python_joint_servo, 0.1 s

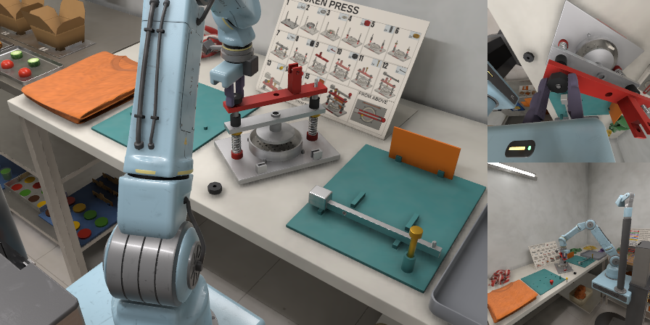R joints -28 30 -3 96 -15 63 90, 528 230 1028, 1 1 -100, 99 13 1, 29. Torso joints 533. Base. Camera -248 -421 1580, 62 51 -59, 63 -78 -2
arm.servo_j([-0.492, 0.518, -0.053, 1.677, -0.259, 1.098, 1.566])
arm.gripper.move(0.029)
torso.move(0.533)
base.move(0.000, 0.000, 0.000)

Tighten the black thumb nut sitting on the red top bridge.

arm.servo_j([-0.560, 0.513, -0.168, 1.696, -0.183, 1.082, 1.923])
arm.gripper.move(0.001)
